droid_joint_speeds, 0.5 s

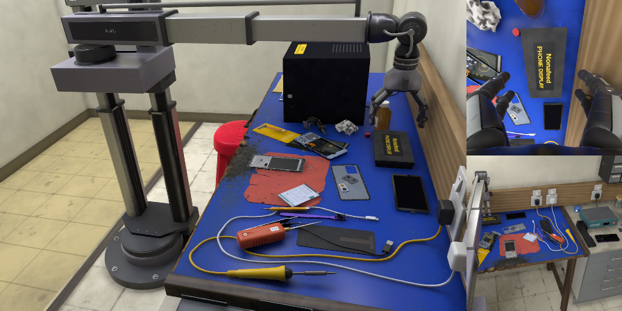R joints -83 255 288 0 -91 -7, 174 1011 865, 0 -2 -100, 0 100 -2, 109, tips 18 -63 147, 18 63 147, -18 63 147, -18 -62 147. Torso joints 781. Camera 1207 865 1343, -82 -27 -50, -27 96 -8

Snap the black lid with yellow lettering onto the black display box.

done
